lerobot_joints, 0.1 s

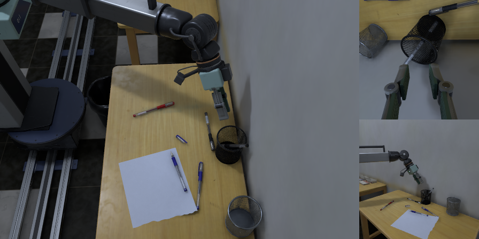R joints 31 94 185 200 -16 -64 -17, 842 -538 167, 30 -46 -84, 25 88 -40, 29. Torso joints 564. Base. Camera 706 -1044 880, 2 56 -83, 100 -4 -1
{"j1.pos": 30.8, "j2.pos": 93.6, "j3.pos": 185.0, "j4.pos": 200.1, "j5.pos": -15.8, "j6.pos": -63.9, "j7.pos": -16.8, "grip.pos": 31, "t1.pos": 564.4, "forward.pos": 0.0, "left.pos": 0.0, "turn_left.pos": 0.0}

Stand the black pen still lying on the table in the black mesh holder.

{"j1.pos": 29.2, "j2.pos": 93.9, "j3.pos": 180.7, "j4.pos": 195.7, "j5.pos": -19.3, "j6.pos": -66.8, "j7.pos": -35.3, "grip.pos": 31, "t1.pos": 564.4, "forward.pos": 0.0, "left.pos": 0.1, "turn_left.pos": 0.0}
